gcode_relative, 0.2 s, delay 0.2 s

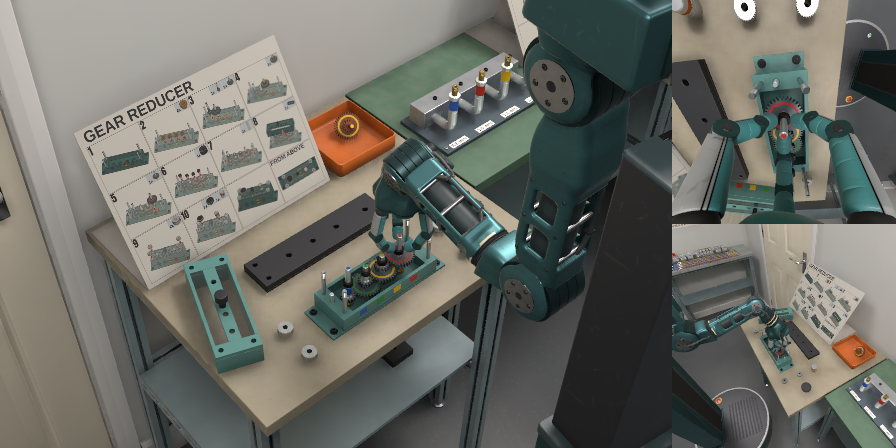R 401 0 89, 0 0 -100, -89 47 0, 19, tips 0 -18 152, 15 9 152, -15 9 152. Base. Camera -499 666 1243, 61 -36 -71, -53 -85 -1

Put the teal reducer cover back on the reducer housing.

G91 G1 X0.1 Y2.2 Z16.8 A0.0 B0.0 C2.5 S32.9
M100 (thumb) 0.0 -7.6 0.0
M100 (index) 6.9 3.8 0.0
M100 (middle) -6.9 3.8 0.0
